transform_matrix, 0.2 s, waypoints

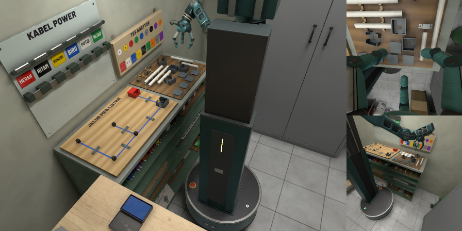R 403 452 1055, -12 7 -99, 82 -56 -14, 75, tips 0 -46 152, 40 23 152, -39 23 153. Base. Camera -949 -163 1823, 64 35 -68, 42 -90 -6
matrix: 0.565 0.817 -0.117 0.403 0.825 -0.560 0.074 0.452 -0.005 -0.138 -0.990 1.055; gripper: 0.075; thumb: 0.000 -0.046 0.152; index: 0.040 0.023 0.152; middle: -0.039 0.023 0.153
base: 0.000 0.000 0.000

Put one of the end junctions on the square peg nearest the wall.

matrix: 0.564 0.818 -0.117 0.403 0.826 -0.559 0.073 0.452 -0.006 -0.138 -0.990 1.015; thumb: 0.000 -0.047 0.152; index: 0.040 0.024 0.152
